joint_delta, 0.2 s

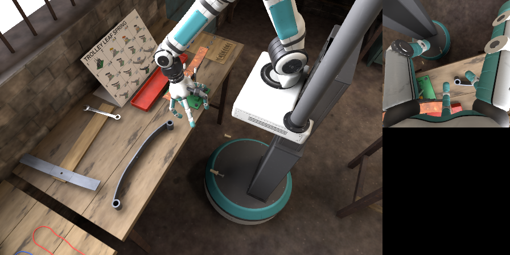R joints -32 19 123 18 59 3, 323 240 1074, -42 5 -91, 87 30 -39, 99, tips 0 -63 147, 113 -37 129, 32 44 147, -32 44 147, -113 -37 129. Torso joints 810. Base. Camera 30 793 1923, 25 -47 -85, -88 -47 0

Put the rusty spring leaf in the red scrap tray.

R560489507458483500482t500508500i499500500m493490499r507491499l500500500 B500500500
